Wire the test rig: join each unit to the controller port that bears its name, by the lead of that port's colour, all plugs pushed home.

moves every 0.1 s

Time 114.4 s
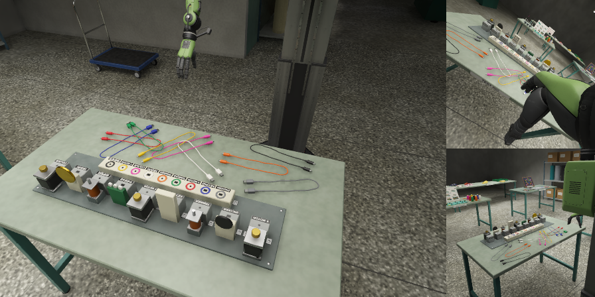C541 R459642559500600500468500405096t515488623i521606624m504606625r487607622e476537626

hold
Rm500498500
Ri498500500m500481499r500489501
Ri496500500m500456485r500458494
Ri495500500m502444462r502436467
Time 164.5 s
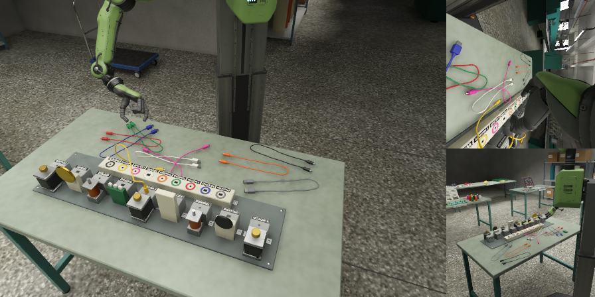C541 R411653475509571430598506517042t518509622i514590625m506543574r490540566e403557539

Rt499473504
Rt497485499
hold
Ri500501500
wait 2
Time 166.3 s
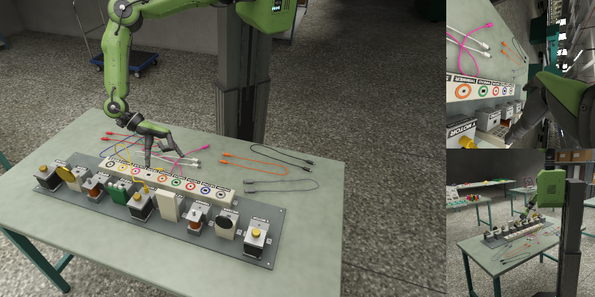C541 R450653419527571435590506544071t515488623i515605624m506543574r490540566e424557478

hold
hold
hold
R500500500
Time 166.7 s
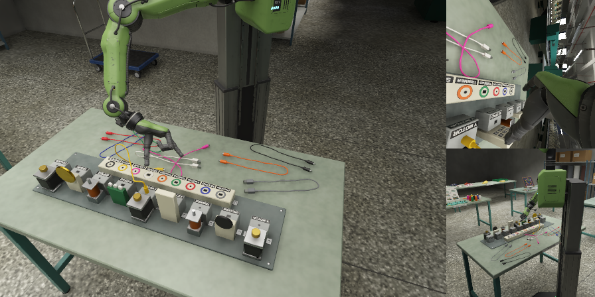C541 R449653419527571435590506543071t515488623i515605624m506543574r490540566e424557479

hold
hold
hold
R496508509503506498500t500508501i500497501
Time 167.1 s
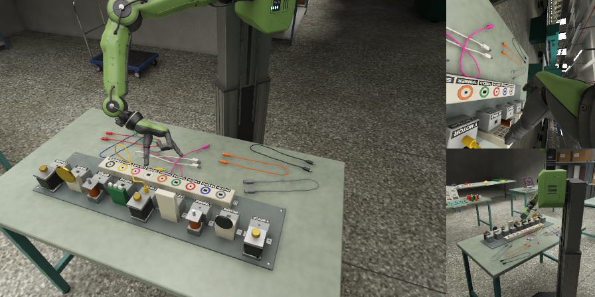C541 R449653419527570434590506543071t515488623i515605624m506543574r490540566e424557479

R490518519505512497500t500516501i500488501
R485526528507518496500t500516501i500488501
R483531532509522496500t500513500i500488500
R483534532509524496500t500513500i500489500
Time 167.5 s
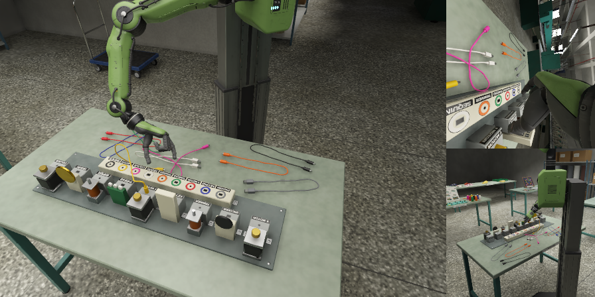C541 R444662428517575436597498524050t515503624i515593625m506543574r490540566e423566491

R483535530508525498500t500514500i500488500
R484537526508525500500t500514500i500488500
R485536522507524501500t500511500i500489500
R488532517506521502500t500509500i500488500
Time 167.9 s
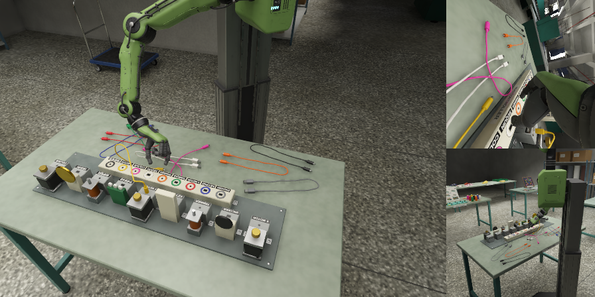C541 R435679442494583444598495482025t515520624i515577625m506543574r490540566e426577505

R491525512504516503500t500508500i500488500
R495514506502509502500t500509500i500487500
Rt500510500i501487500
Rt500502499i500495499
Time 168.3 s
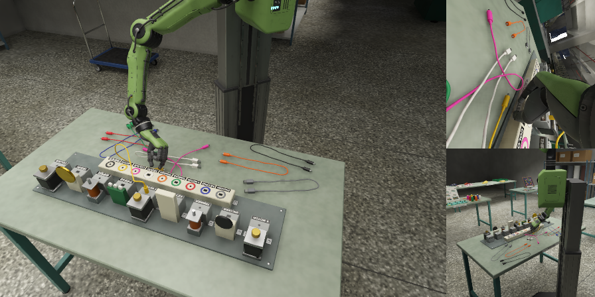C541 R432686445483584449594499467007t515531624i515562626m506543574r490540566e429583509

Rt502515495i503483494m500500498r500501498
Rt500503500i500498500m500501500r500501500
Rt500500501m500500501r500500501
Rt499497503m500500501
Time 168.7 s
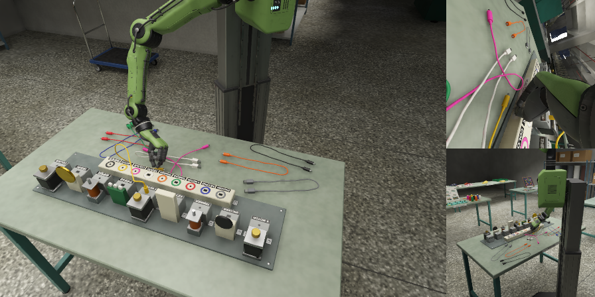C541 R432686445483584449594499467000t515537623i516556625m506544574r490541565e429582509

Rt501509497i502490496m500500499r500500499
Rt503524490i505476489m500500497r500500497
Rt500499500i500502500m500499500r499500500
Ri499507502m500500501r500500501
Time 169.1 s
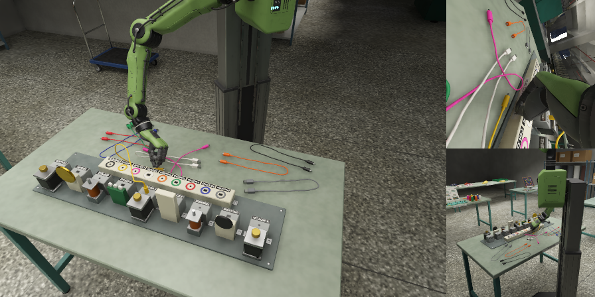C541 R432686445483584449594499467000t516541623i517551623m506544573r490540564e429582509

hold
R502505499499502501500
R504514498497504503500
R505518499495505503500
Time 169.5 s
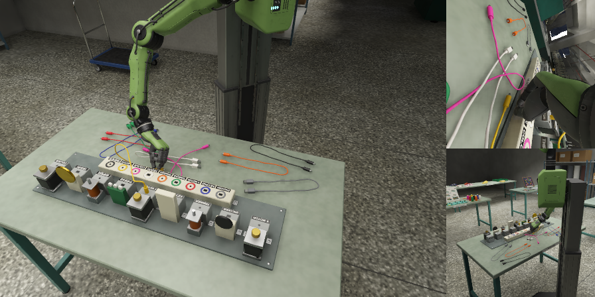C541 R432689445480583448593500464000t515536624i516557625m506544574r490540566e431585510

R504515499496504502500
R502509504
R502503511501499500500
R503500517502498499500
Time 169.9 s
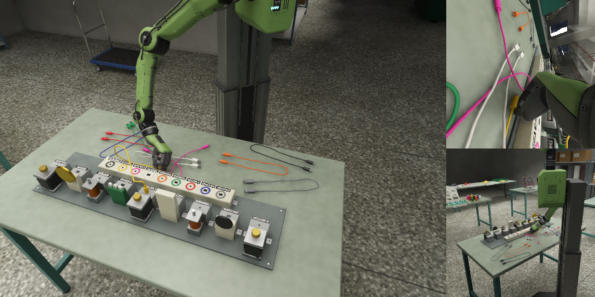C541 R433693447477581446592500462000t515536624i516557625m506544574r490540566e434590513

R506499518502497499500
R506493515503496498500
R502481506505494496500
R500479500505494496500
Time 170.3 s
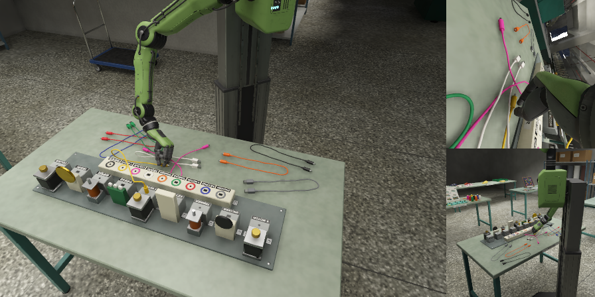C541 R435691453482584448594499466000t515536624i516557625m506544574r490540566e430584514

R500489499
hold
hold
hold
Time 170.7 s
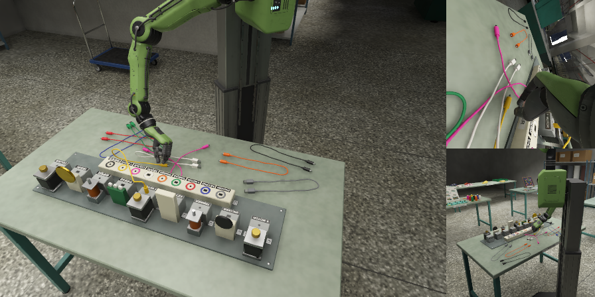C541 R435687452487586451595498470000t515536624i516557625m506544574r490540566e428581512

hold
hold
hold
Ri500502501
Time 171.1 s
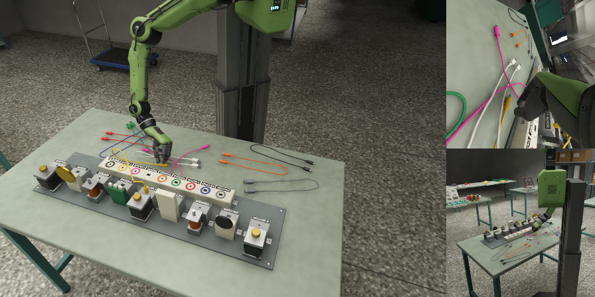C541 R435687452486586451595498470000t515536624i516557625m506544574r490540566e428581512

Rt500490502i499513503
Rt499474503i498530503
Rt500460501i499541499
Rt500461497i500535496
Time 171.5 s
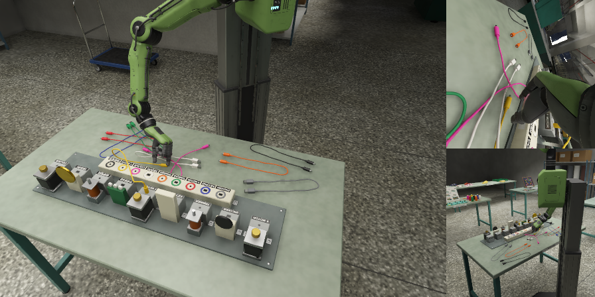C541 R435687452486586451595498470036t515514627i514585628m506544574r490540566e428581512

hold
hold
Ri500503499
hold
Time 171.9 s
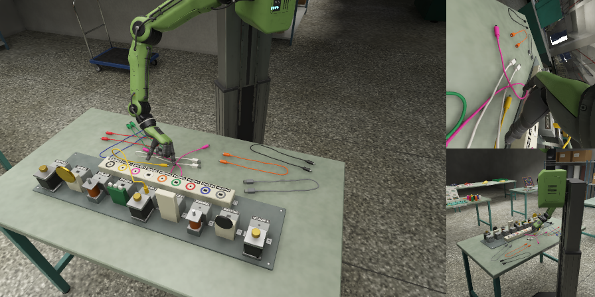C541 R435687452486586451595498470071t515488623i515605624m506544574r490540566e429581512

R502497499501501498500t500507501i500488501
R504492497504503493500t500511501i500489502
R506485495508505488500t500514501i500488501
R508480494512506483500t500512497i500489492
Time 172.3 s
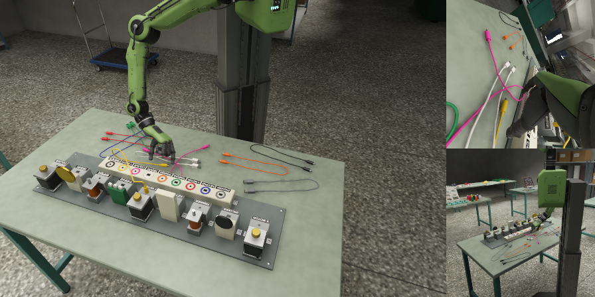C541 R437684452493590457594490466055t515499624i515594626m506544574r490540566e427579510

R510478493514507481500t500511491i500488489
R510478492515508482500t501513483i501488483
R509479491517509483500i501490488
R509480490518510485500t501511490i502490493
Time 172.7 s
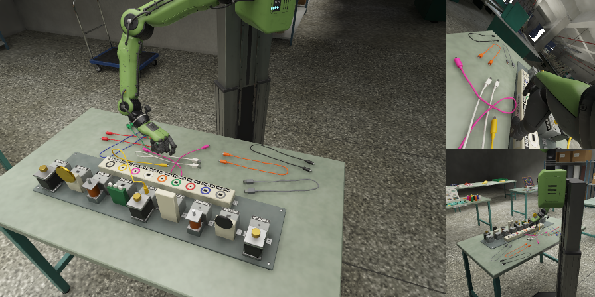C541 R442675449515596478584476451031t516514610i516577609m506544574r490540566e424572502

R509481488518510486500t500511496i501490498
R508483487518511488500t501510499i501495500
R507486487518513489500t500503499i500495500
R506488486519515491500i500498500
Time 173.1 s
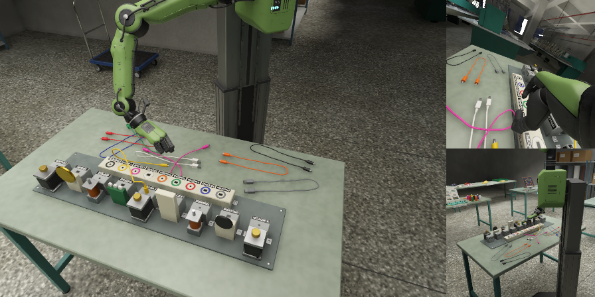C541 R446668444531595500569478431016t517525607i517569608m506544574r490540566e423567495

R505491485518517492500
R504495484518520494500t500502500
R503498483517522495500t500501500i500498500
R501502484516524496500t501507498i502491497m500500498r500500499
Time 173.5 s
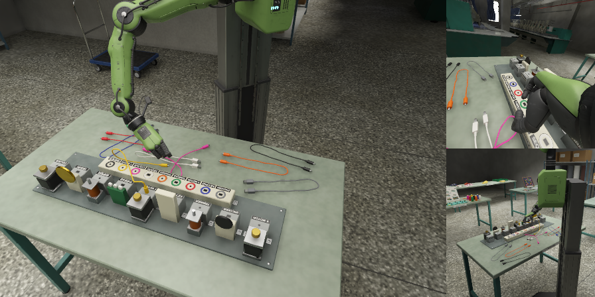C541 R448665439541590514548491413016t517524606i517567608m506544574r490540566e423565490

R500504486513523497500t500502499i500498499m500499500r500500501
R500504489510520497500t501501501i500502501m500500501
R500503493506514498500i499505502m500500501r500500501
R500502497t500499501
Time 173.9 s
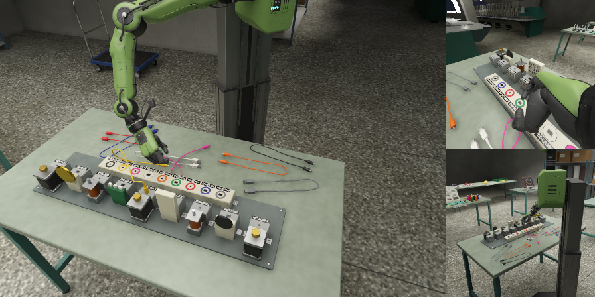C541 R448666433550585515517507402013t517527606i518566608m506543574r490540566e423565490

R500501499501502500500
hold
hold
B498500496
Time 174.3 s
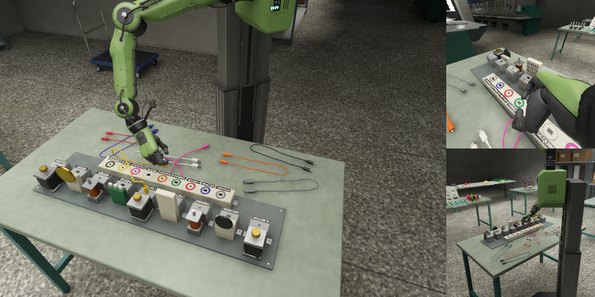C541 R448666433551585515515508401013t517527606i517567608m506544574r490540566e423565490

B491500482
B482501466
B477501461
R497499505 B479500469
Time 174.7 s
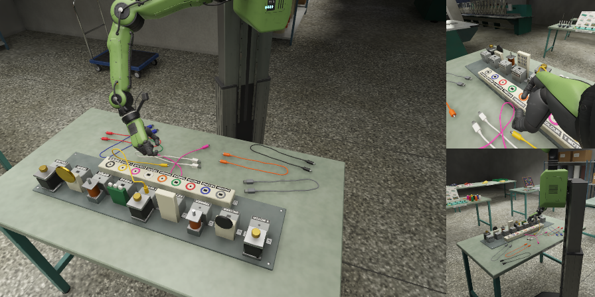C541 R437667445552585511506509401013t517527606i517567608m506544574r490540566e416565508

B486500483
R504500495
hold
hold
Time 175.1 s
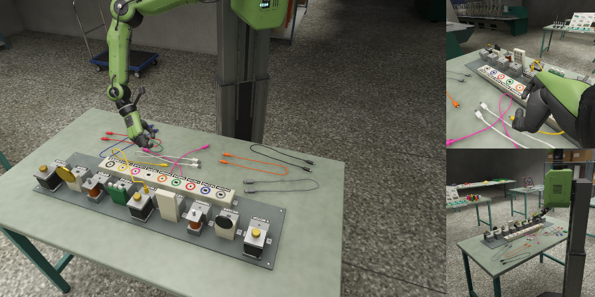C541 R431666455552585508502508400013t517527606i517567608m506544574r490540566e414565514

hold
hold
hold
hold
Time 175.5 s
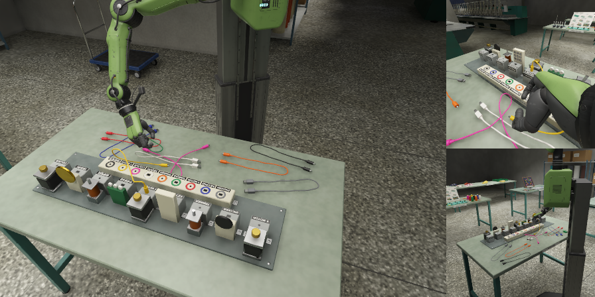C541 R431666455552585508502508400013t517527606i517567608m506544574r490540566e414565515

hold
hold
hold
R500501501
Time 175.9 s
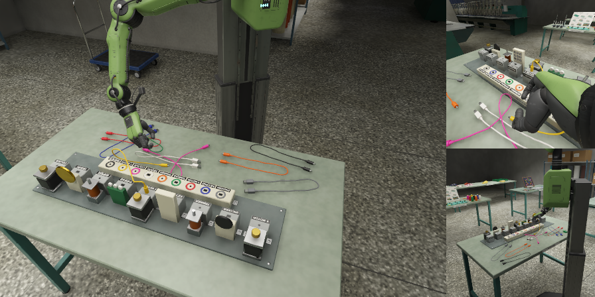C541 R431666455552585508502508400013t517527606i517567608m506544574r490540566e414565515

R500507500e500508500
R501516500e500516500
R500524499e500523502
R500527499e501526503
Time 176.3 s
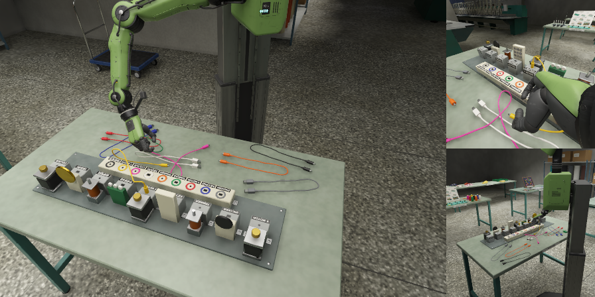C541 R431672455552585508501508400013t517527606i517567608m506544574r490540566e414571515

R500527500e501525503
R500526500e501524502
R500522499e500521499
R500515498e499516496
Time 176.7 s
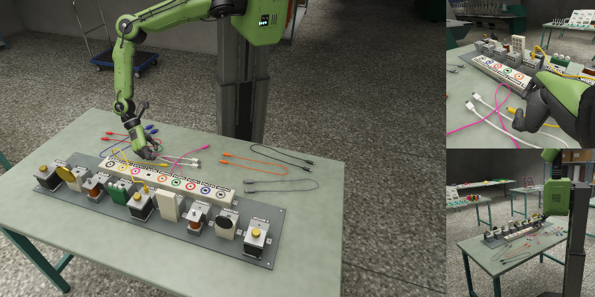C541 R431683455552585507501508400013t517527606i517567608m506544574r490540566e414582515

hold
hold
R500499501
hold
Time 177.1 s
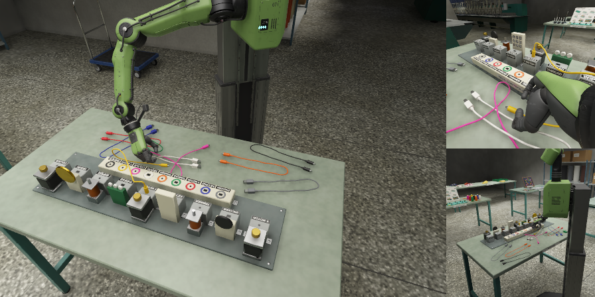C541 R431684455552585508502508400013t517527606i517567608m506544574r490540566e414584515

hold
R502506500496504498500
R506513500493507496500
R509516501492509495500
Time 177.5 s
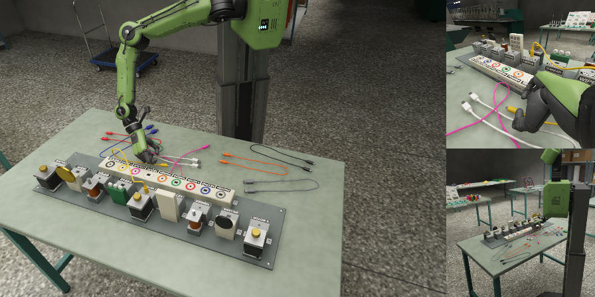C541 R432687455555584501497503400013t517527606i517567608m506544574r490540566e416589519

R511517500492508496500
R512517499495505503500
R509515498500502511500
R506513498502501514500
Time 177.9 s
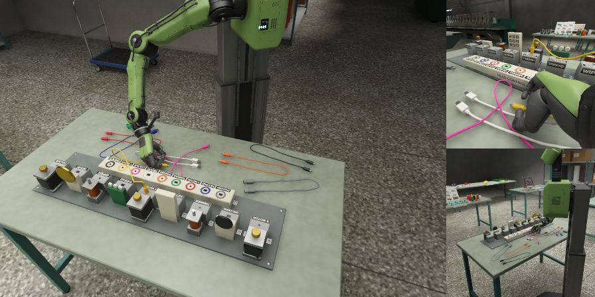C541 R437694454551585491489496401013t517527606i517567608m506544574r490540566e420598526

R503511500501500513500
R501508500501500510500
R500505500501500507500
hold
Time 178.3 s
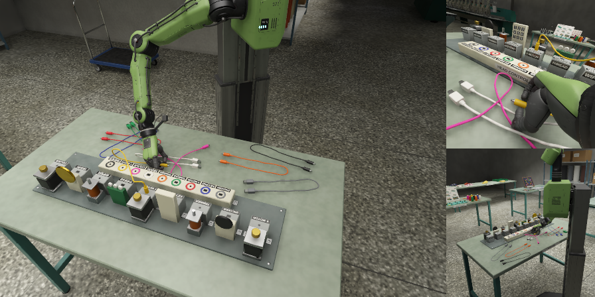C541 R437698454537592492489496401013t518527605i517567608m506544574r490540566e420598527

R500503500500500501500
Rt499499502
hold
Ri501496500
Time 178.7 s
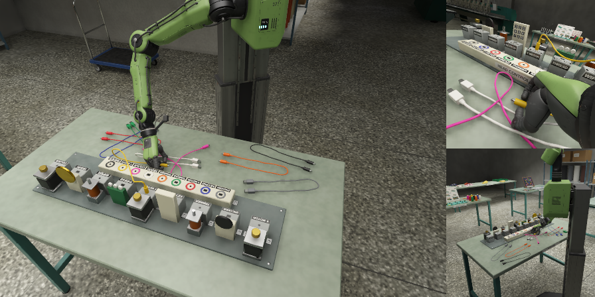C541 R437698454536593492489496401013t518527605i517567608m506544574r490540566e420598526

Ri500495500
Rt499499501i500495500
Ri500495500
Ri501495500
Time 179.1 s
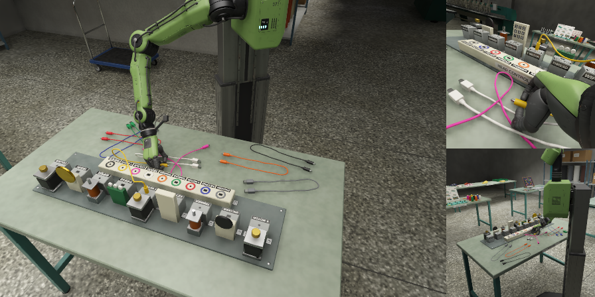C541 R437698454536593492489496401010t518527605i518561608m506543574r490540566e420598526

Ri501495500
Ri501495500
Ri500495500
Ri500495500
